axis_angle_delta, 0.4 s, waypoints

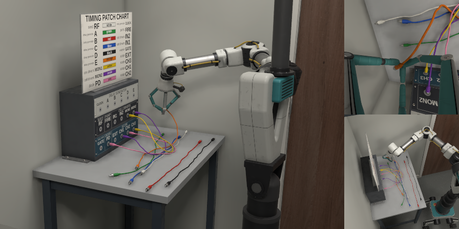R 673 -447 109, 24 -22 -95, 41 90 -10, 6, tips 0 -12 168, 5 5 165, -6 7 165. Base. Camera -414 1269 656, 50 -83 -26, -85 -52 2

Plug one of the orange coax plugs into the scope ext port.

position: 3.0 -3.6 -5.7; rotation: 0.25 -0.04 -0.97 30.4; gripper: 0.0; thumb: 0.0 0.7 -0.4; index: -0.2 -0.4 -0.2; middle: 0.2 -0.4 -0.2
base: 0.0 0.0 0.0
